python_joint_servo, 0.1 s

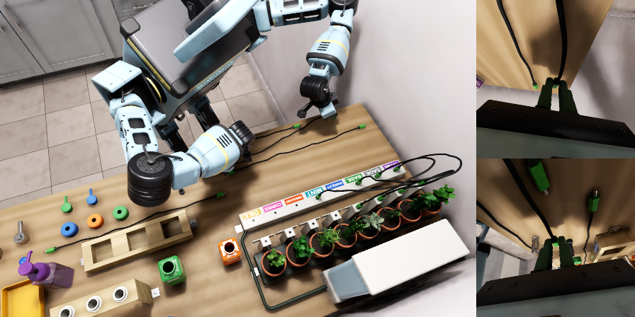R joints 139 29 -118 127 113 -94 31, 313 -205 913, -29 -47 -83, 85 -52 0, 13. L joints 142 42 -124 122 71 -90 -46, 488 289 913, 31 46 -83, -82 57 1, 13. Torso joints 386. Base. Camera 684 -471 1833, -31 36 -88, 73 68 2
right.servo_j([2.433, 0.501, -2.056, 2.219, 1.974, -1.638, 0.540])
right.gripper.move(0.013)
left.servo_j([2.477, 0.737, -2.158, 2.138, 1.231, -1.565, -0.801])
left.gripper.move(0.013)
torso.move(0.386)
base.move(0.000, 0.000, 0.000)

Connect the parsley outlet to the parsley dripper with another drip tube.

right.servo_j([2.513, 0.617, -1.993, 2.282, 1.971, -1.602, 0.499])
right.gripper.move(0.000)
left.servo_j([2.520, 0.799, -2.076, 2.057, 1.411, -1.523, -0.971])
left.gripper.move(0.000)
torso.move(0.387)
